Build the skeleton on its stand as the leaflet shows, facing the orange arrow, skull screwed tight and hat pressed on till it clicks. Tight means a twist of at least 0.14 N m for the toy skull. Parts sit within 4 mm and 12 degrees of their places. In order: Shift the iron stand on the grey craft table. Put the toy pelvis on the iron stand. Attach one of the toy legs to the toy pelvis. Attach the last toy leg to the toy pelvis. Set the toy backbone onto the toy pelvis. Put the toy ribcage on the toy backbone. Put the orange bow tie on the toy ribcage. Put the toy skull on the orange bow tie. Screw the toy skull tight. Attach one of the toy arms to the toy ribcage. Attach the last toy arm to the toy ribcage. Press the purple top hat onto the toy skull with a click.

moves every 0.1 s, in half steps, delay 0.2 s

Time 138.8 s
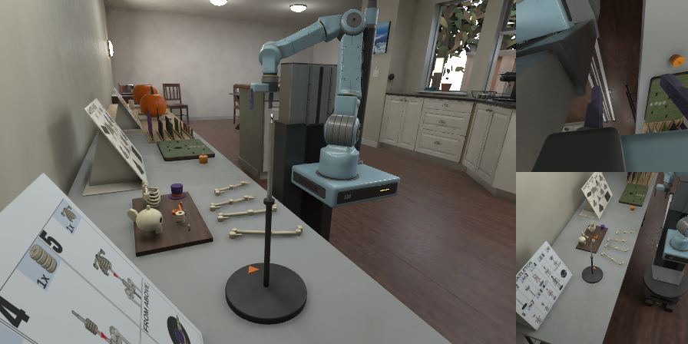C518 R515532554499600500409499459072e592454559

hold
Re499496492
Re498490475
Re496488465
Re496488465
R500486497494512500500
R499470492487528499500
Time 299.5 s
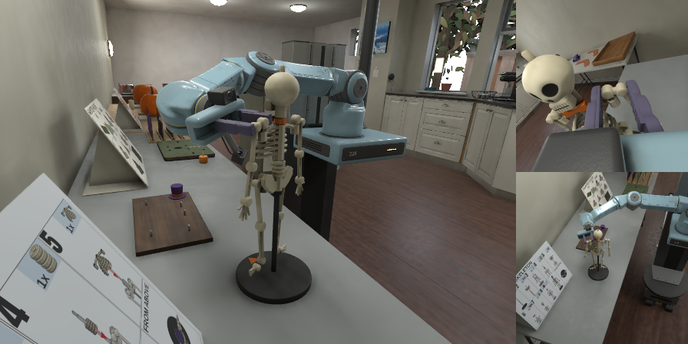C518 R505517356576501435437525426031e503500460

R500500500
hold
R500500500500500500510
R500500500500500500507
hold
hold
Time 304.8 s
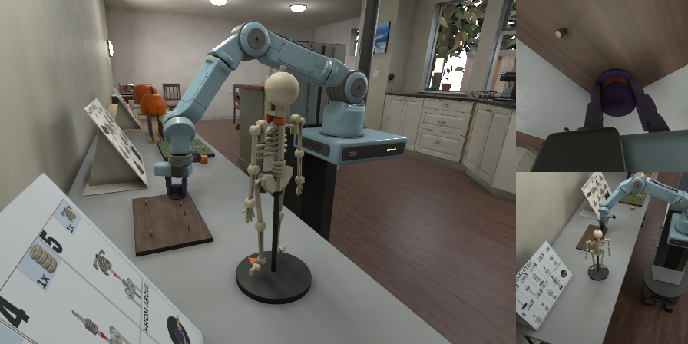C518 R447588452499600499400500508034e496477480

R500498500
R500492500
R500484500
R500470500
R500462500
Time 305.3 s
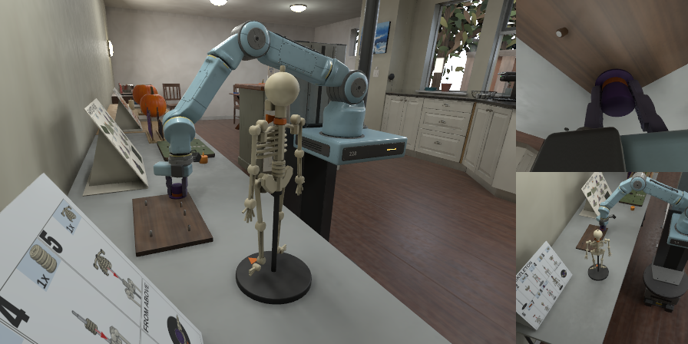C518 R447587452499600499400500508034e496477480

R500474500
hold
hold
R503474497500492500500
R505446494500484500500
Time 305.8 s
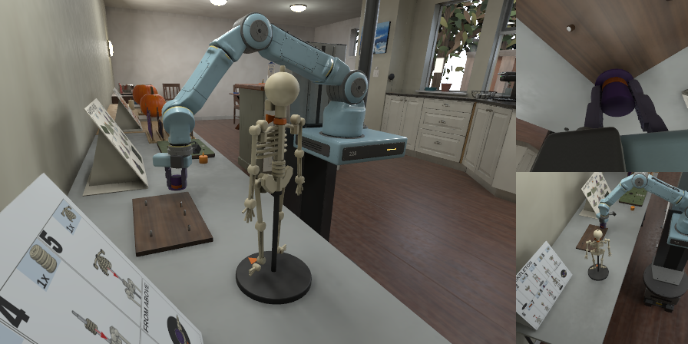C518 R447581452499600499400500508034e497472481

R513424482500480500500
R522414472500476500500
R532412461500474500500
R536416457501474499500
R538420451501474499500
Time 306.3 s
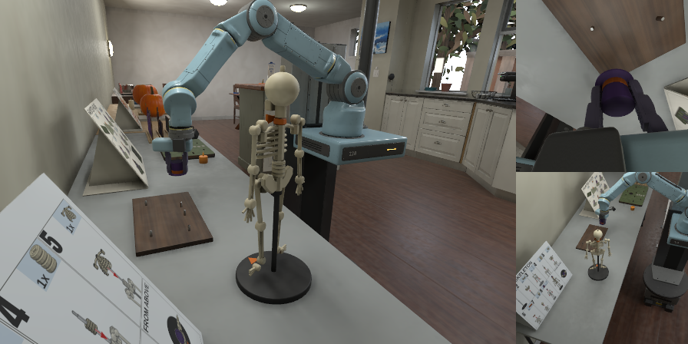C518 R450565449499600499400499493034e502461482

R541422448500474500500
R543426445500474500500
R543428442500476500500
R545430441500476500500
R546432442500476500500
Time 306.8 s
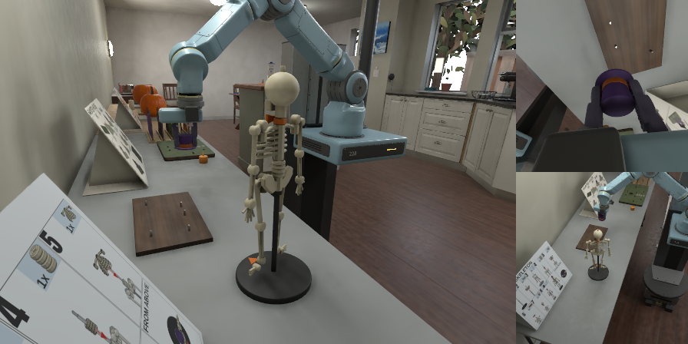C518 R460544435499600499405499469034e513448479

R546434439501478499500
R547432438501478499500
R547436438500478500500
R547438438500478500500
R550438435500478500500
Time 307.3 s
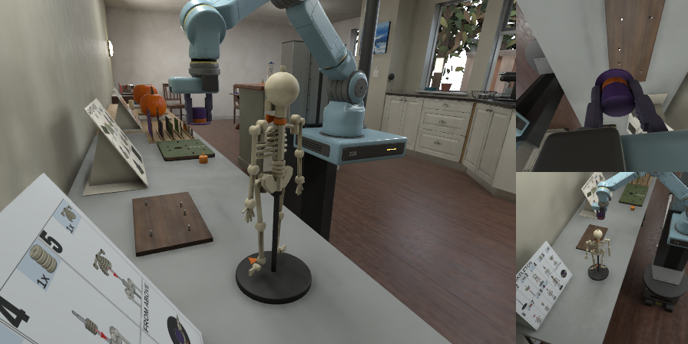C518 R473525419500600500414500449034e523441474

R549440436500480500500
R550440435500482500500
R551442433500482500500
R550446432500482500500
R551448430501484499500
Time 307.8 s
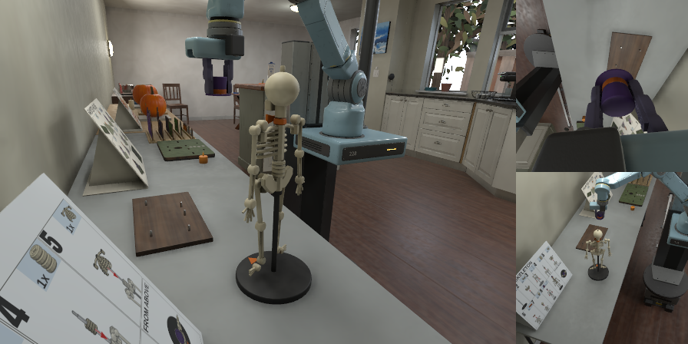C518 R486507401499600500426499433034e531439467

R554456427501486499500
R559464424499486499500
R562480424499486499500
R562492427500486500500
R553502440500490500500
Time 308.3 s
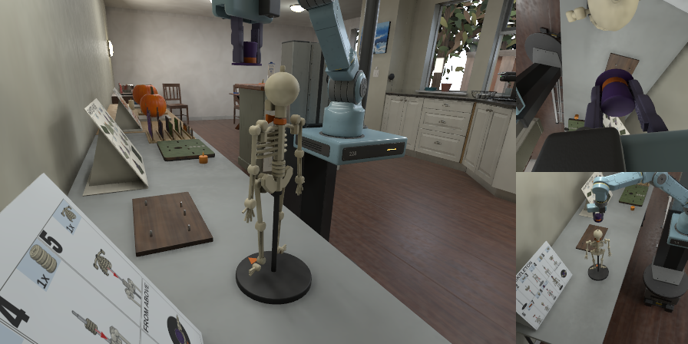C518 R501494382500600500437500423034e538446454

R540504458500494500500
R519502479
R507502493
hold
hold
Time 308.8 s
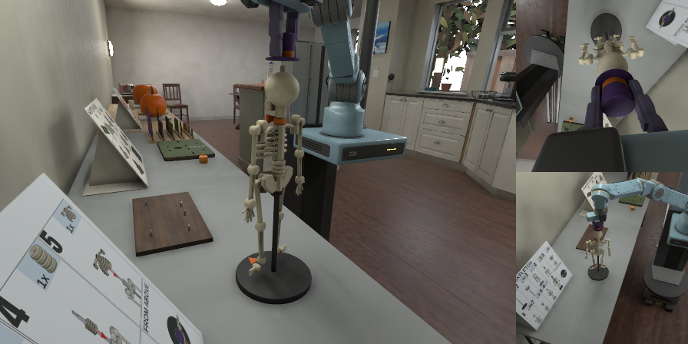C518 R513494368500600500443500418034e545458442

R500504500
R500508500
R500508500
R500508500
R500508500
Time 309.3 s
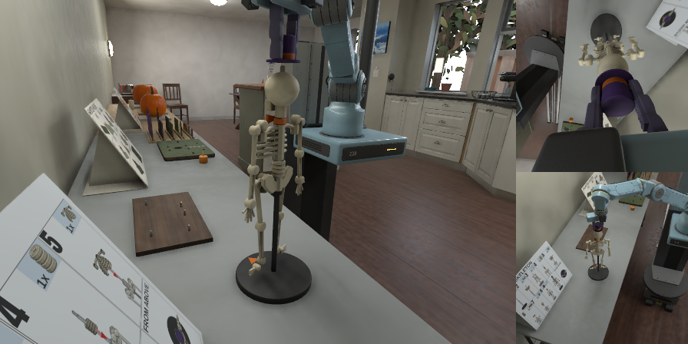C518 R513494368500600500443500418034e544458442

R499508501
R497510500
R500512500
R500510500
R500510500
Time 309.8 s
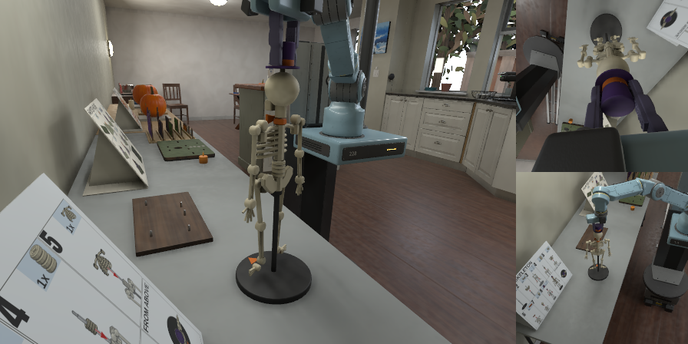C518 R513497368500600500443500418034e544457443

R500512500
R500514500501498499500
hold
R500514500501500499500
R500508500
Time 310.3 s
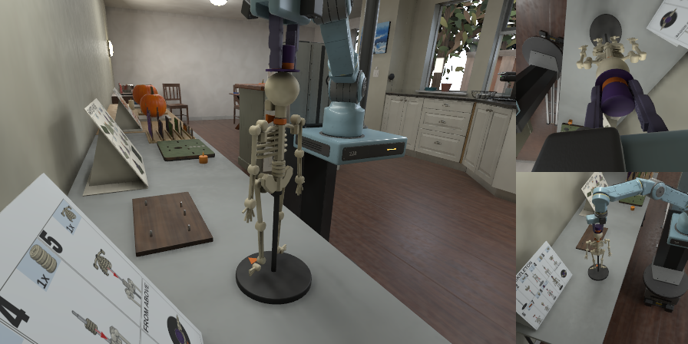C518 R513498368500600499443499418034e544456443

R500504500
R500500500
R500496500
hold
hold
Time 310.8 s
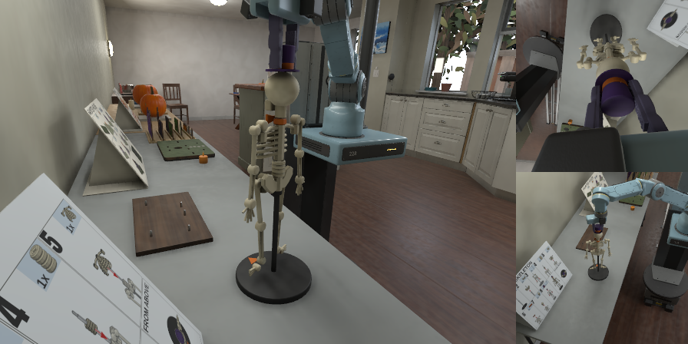C518 R513498368500600499443500418034e544457443

R501496501500500500510
hold
hold
hold
hold
R500498503
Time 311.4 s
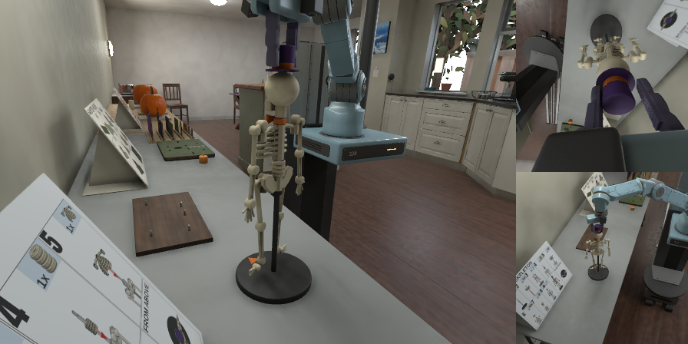C518 R513497368500600499443499418044e544457443

R502490504
R502466504
R502444504497500500500
R507444517
R512450532
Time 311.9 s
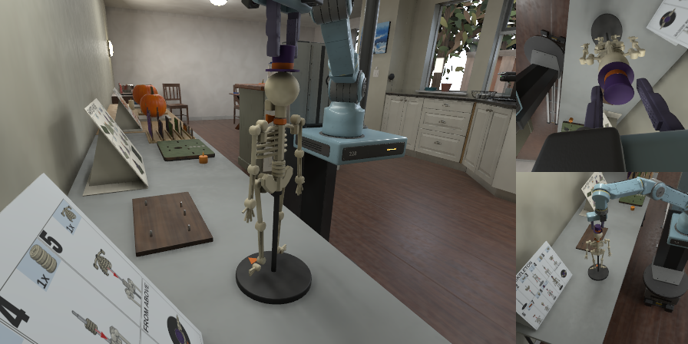C518 R514492369500600499443499418044e545456443

R517446547
R520438555501500501528
R523440558
R520450553500500500500e511440557
R514464542
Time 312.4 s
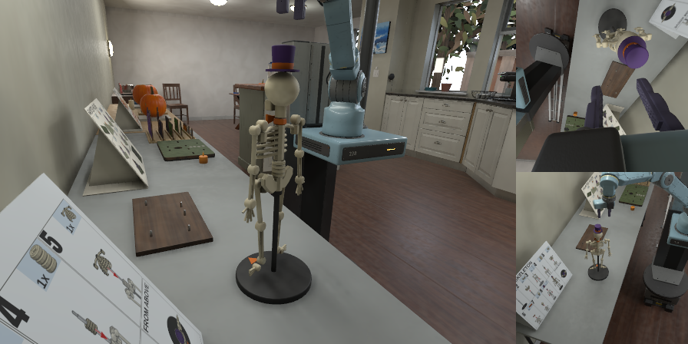C518 R518476380499600498443498418046e548442453

R510476531
R508490512
R502496504
hold
R500500500
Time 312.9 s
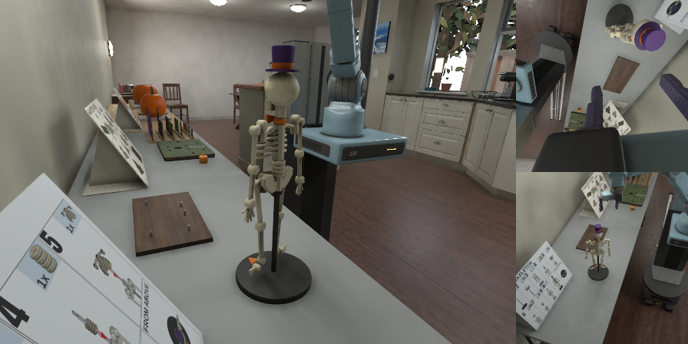C518 R521469388500600498443498418072e550431463

hold
hold
hold
hold
hold
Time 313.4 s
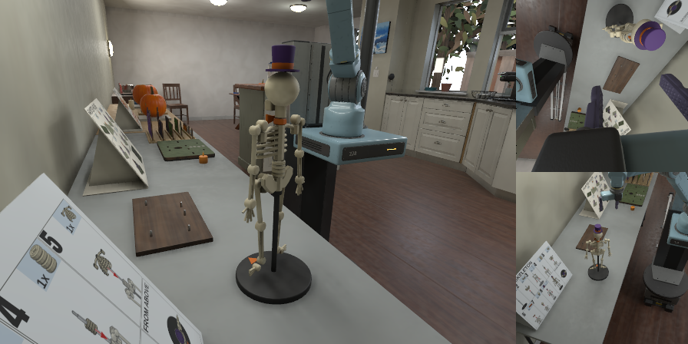C518 R521469388500600498443498418072e550431463

hold
hold
hold
hold
hold
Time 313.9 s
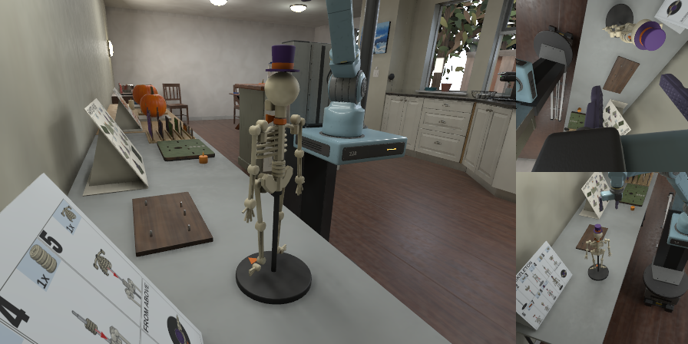C518 R521469388500600498443498418072e550431463

done
